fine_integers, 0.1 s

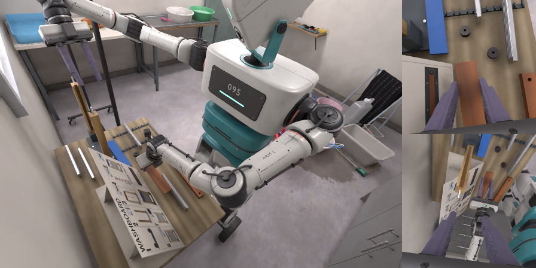R 431 -378 461, -1 57 -82, -100 -4 -2, 48. L 343 -207 75, -3 -37 -93, -100 5 1, 39. Base. Camera 596 261 832, -55 -44 -71, -71 69 13
43120,-37771,46064,-19194,18335,5809,4849,34284,-20704,7477,19605,-20527,3652,3893,0,0,0

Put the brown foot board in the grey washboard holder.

43122,-37757,46066,-19196,18338,5805,4849,36317,-19835,11535,20439,-18695,4493,39,-5,2,0
